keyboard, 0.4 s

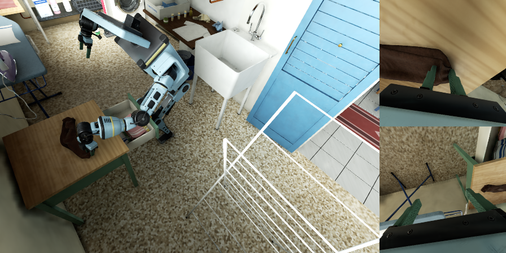R -673 844 1215, -32 91 -26, 63 0 -78, 110. L -509 1080 544, -14 98 -12, 84 5 -54, 31. Base. Camera 1806, 8 81 59, 100 -10 0

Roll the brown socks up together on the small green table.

L> a3 w2 x7
